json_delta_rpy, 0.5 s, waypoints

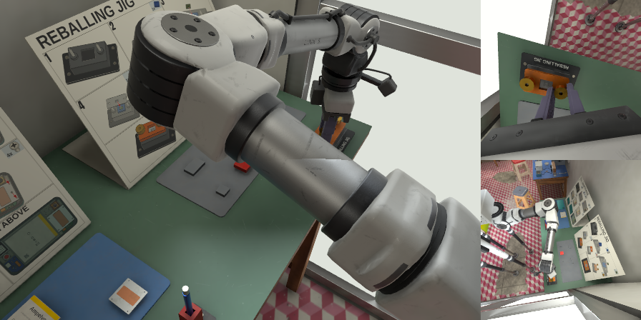R 498 -388 50, 0 0 -100, -40 92 0, 24. Base. Camera 397 197 546, 31 -62 -72, -88 -48 3

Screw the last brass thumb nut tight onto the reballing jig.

{"arm": {"position": {"x": 0.9, "y": 0.5, "z": -0.1}, "rotation": {"roll": 0.2, "pitch": 0.0, "yaw": -69.1}, "grip": 0.13}}
